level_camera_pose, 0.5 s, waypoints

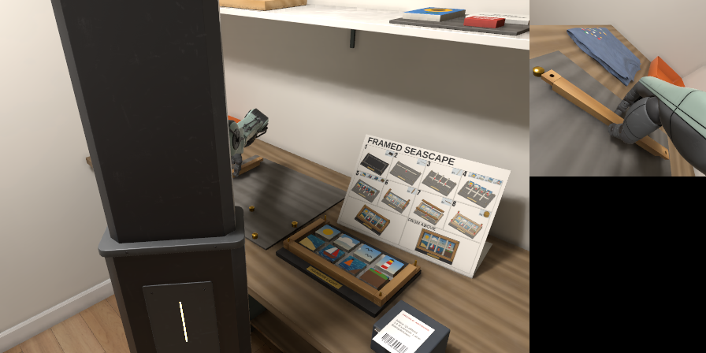R -148 742 1440, 0 100 0, -74 0 68, 6, tips 20 38 148, 21 74 150, 8 51 86, -13 48 75. Base. Camera 782, -1 47 88, 100 3 0
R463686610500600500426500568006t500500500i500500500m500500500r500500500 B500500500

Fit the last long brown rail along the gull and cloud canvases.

R463680610500600500426500568000t501510497i501491498m500500492r500501494
